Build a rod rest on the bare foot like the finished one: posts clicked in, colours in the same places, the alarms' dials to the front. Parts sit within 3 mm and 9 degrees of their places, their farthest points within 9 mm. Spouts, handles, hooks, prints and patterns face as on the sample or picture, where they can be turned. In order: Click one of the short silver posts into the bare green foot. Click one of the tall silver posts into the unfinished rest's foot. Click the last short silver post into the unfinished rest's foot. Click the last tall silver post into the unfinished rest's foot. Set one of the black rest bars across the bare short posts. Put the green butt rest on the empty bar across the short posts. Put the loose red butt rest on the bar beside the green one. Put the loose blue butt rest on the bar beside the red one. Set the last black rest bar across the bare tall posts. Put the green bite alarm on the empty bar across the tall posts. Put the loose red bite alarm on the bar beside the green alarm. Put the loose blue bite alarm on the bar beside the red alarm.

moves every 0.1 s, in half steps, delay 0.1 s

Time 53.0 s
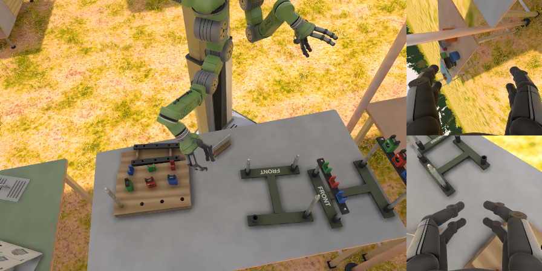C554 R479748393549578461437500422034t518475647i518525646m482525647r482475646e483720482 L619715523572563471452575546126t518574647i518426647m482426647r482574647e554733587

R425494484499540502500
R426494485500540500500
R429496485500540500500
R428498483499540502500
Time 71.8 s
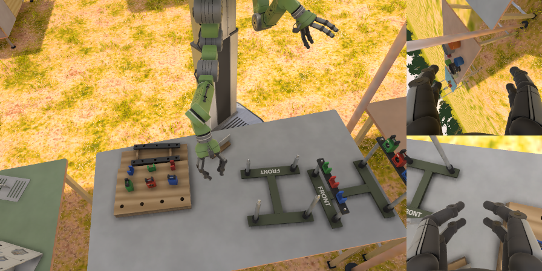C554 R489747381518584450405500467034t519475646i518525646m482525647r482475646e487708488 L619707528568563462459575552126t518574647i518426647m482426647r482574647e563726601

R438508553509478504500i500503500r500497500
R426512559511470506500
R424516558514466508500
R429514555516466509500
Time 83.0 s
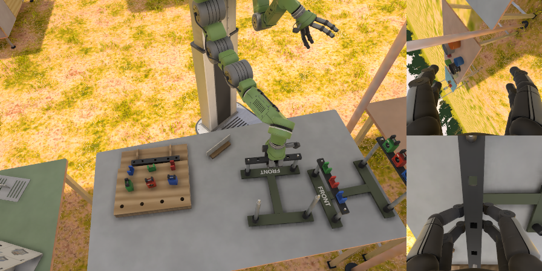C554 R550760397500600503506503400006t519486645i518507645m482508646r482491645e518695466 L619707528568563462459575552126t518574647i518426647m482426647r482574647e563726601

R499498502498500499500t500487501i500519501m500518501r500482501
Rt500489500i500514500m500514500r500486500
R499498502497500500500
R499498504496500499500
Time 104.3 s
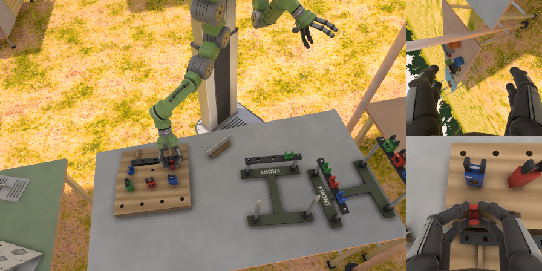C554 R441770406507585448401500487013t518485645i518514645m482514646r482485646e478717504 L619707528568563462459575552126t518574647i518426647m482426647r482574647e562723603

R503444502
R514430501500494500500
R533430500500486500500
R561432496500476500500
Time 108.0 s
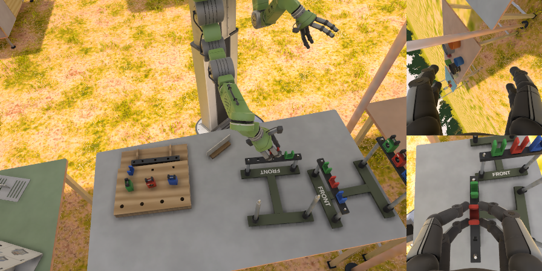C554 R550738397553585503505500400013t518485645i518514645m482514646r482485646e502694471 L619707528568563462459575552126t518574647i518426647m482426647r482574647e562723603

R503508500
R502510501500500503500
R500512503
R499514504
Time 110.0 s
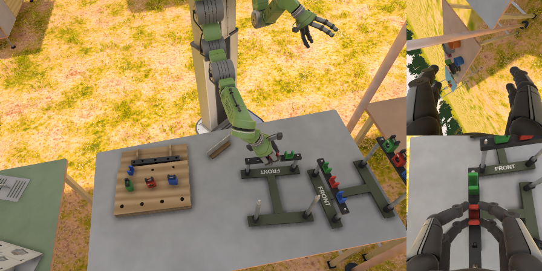C554 R550747397552585504505502400013t519485645i518514645m482514645r482485645e503697469 L619707529568563462459575551126t518574647i518426647m482426647r482574647e562724603

R500500503t500499500i500501500m500501500
R499498504t500499500i500502500m500502500r500499500
R499496504498500499500t500499499i500502499m500502499r500499499
Rt500495500i500506500m500506500r500495500
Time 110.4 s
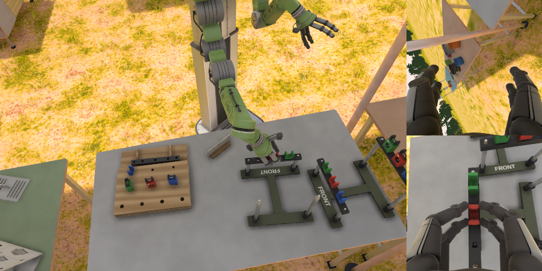C554 R550746397552585504505502400018t519483646i518516646m482517646r482483646e503697470 L619707528568563462459575552126t518574647i518426647m482426647r482574647e562724603

Rt500493500i500507500m500507500r500494500
Rt500495501i500506501m500506501r500495501
Rr500497501
Rt500499501i500502501r500498501
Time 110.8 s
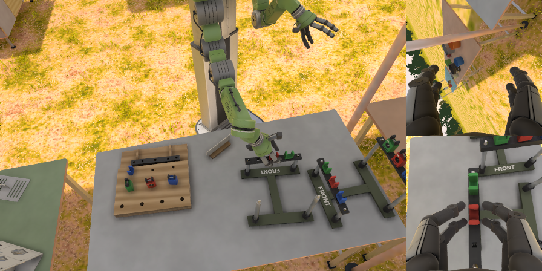C554 R550746397552585503505501400031t519476646i518523646m482524646r482477646e502697471 L619707528568563462459575552126t518574647i518426647m482426647r482574647e562723603

hold
hold
R499498504
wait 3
R499470502
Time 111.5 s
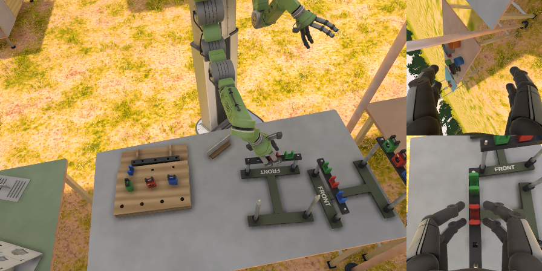C554 R550746397552585503505501400032t519476647i518524647m482524646r482476647e502697471 L619707528568563462459575552126t518574647i518426647m482426647r482574647e562723603

R498442503
R490432503500502500500
R476444505500506500500
R444460505500514500500
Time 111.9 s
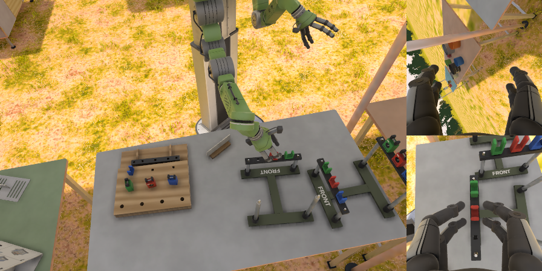C554 R548736397552585503504501400032t519476647i518524647m482524646r482476647e502693471 L619707528568563462459575552126t518574647i518426647m482426647r482574647e562723603

R412476507501518498500
R392492507501524498500
R388502506500528500500
R387508508500530500500
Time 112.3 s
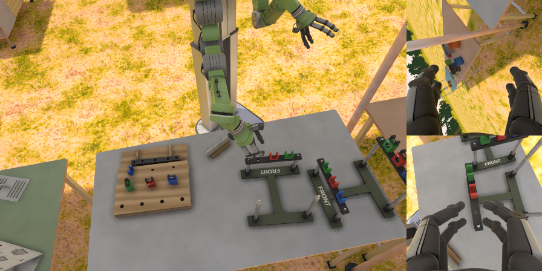C554 R530732398553585494488501401032t519476647i518524647m482524646r482476647e495692476 L619707528568563462459575552126t518574647i518426647m482426647r482574647e562723603

R387508508500532500500
R387512508500536500500
R390514507500538500500
R390516510500538500500
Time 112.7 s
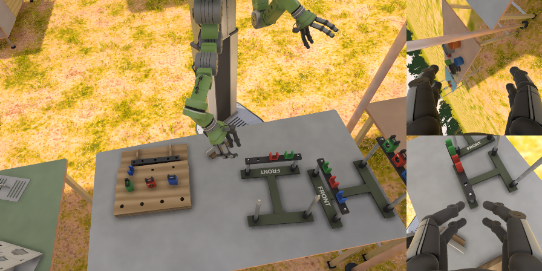C554 R506734399550584481464501407032t519476647i518524647m482524646r482476647e486695484 L619707528568563462459575552126t518574647i518426647m482426647r482574647e562723603

R391516509500538500500
R394514508500538500500
R397516508499540502500
R398516506499540502500
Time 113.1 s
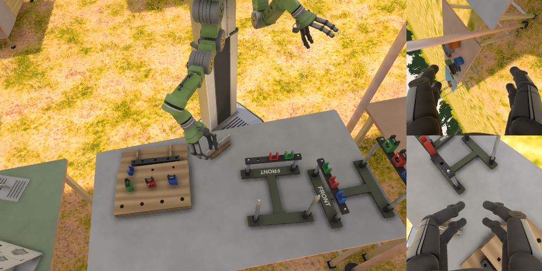C554 R482738400544584468440501420032t519476647i518524647m482524646r482476647e481698491 L619707528568563462459575552126t518574647i518426647m482426647r482574647e562723603

R400518507500540500500
R398518506499540502500
R398518506499540502500
R397518508497540500500
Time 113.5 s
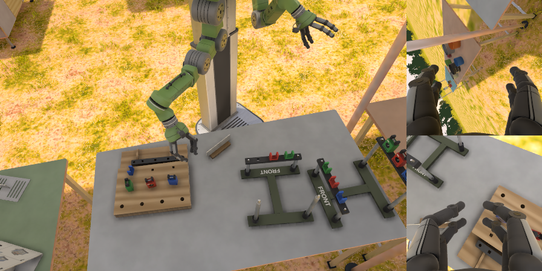C554 R460742400533584457419501441032t519476647i518524647m482524646r482476647e476701495 L619707528568563462459575552126t518574647i518426647m482426647r482574647e562723603

R395520507497540500500
R394520505499538502500
R391520506499538502500
R391522506499538502500
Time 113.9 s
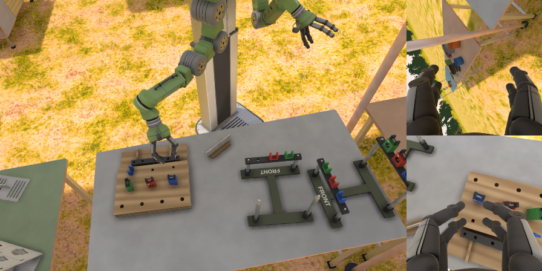C554 R437746401520583448406501466032t519476647i518524647m482524646r482476647e471703496 L619707528568563462459575552126t518574647i518426647m482426647r482574647e562723603

R392524504499536502500
R392524504499534502500
R394526505499532502500
R395528504499528502500
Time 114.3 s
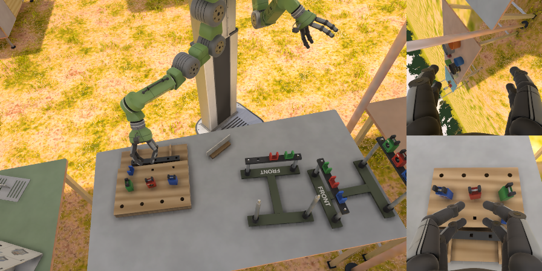C554 R414752402506583445400501491032t519476647i518524647m482524646r482476647e463703494 L619707528568563462459575552126t518574647i518426647m482426647r482574647e562724603

R400530503500524503500
R423528503500518503500
R449522502499512502500
R474514501
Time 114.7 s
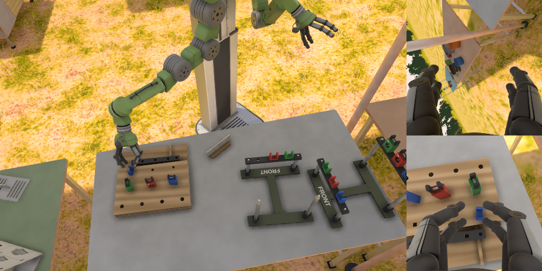C554 R395758403497583445400501506032t519476647i518524647m482524646r482476647e454702490 L619707528568563462459575552126t518574647i518426647m482426647r482574647e562724603

R492504501
R502500501500502503500
hold
hold
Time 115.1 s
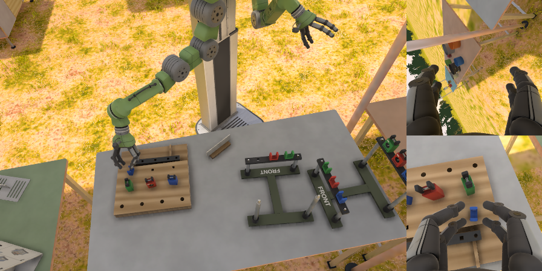C554 R392760403495583445400500508032t519476647i518524647m482524646r482476647e452703489 L619707528568563462459575552126t518574647i518426647m482426647r482574647e562724603

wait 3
R502498501
R503498500
hold
hold
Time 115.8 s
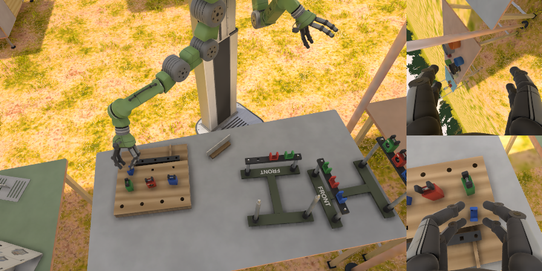C554 R392760402495583445400500508032t519476647i518524647m482524646r482476647e452703489 L619707528568563462459575552126t518574647i518426647m482426647r482574647e562724603

hold
R502522501
R502544501498498499500
R502546501
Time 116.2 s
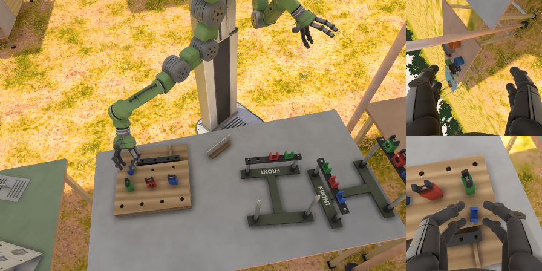C554 R392761402495583445400500508032t519476647i518524647m482524646r482476647e452703489 L619707528568563462459575552126t518574647i518426647m482426647r482574647e562724603

R500534500
R500518503
R502506504
hold
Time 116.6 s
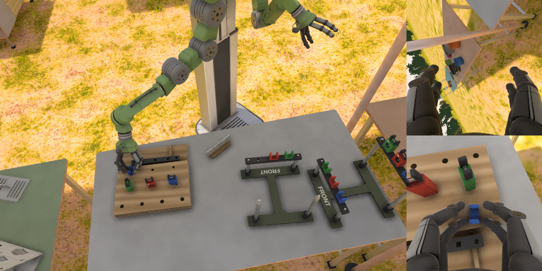C554 R392769402496583444400501507032t519476647i518524647m482524646r482476647e452706488 L619707528568563462459575552126t518574647i518426647m482426647r482574647e562724603

R502498501
Rt500503500i500497500m500497500r500503500
R502500501t500509500i500492500m500492500r500508500
R502504501499502502500t500512500i500488500m500488500r500512500
Rt500506499i500492498m500492498r500509498
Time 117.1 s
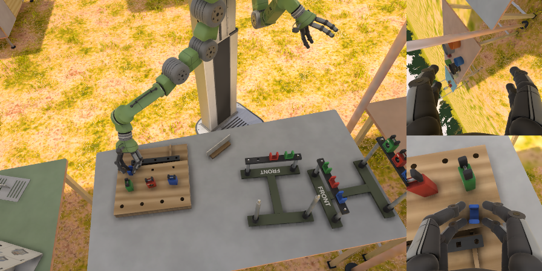C554 R393770402496583444400500508027t519479647i518522647m482521647r482478647e452706488 L619707528568563462459575552126t518574647i518426647m482426647r482574647e562724603

Rt500501500i500499500m500499500r500501500
Rt500507497i500491496m500491496r500509496
Rt500516493i500479491m500478491r500521491
Rt500524488i500468483m500467483r500532483
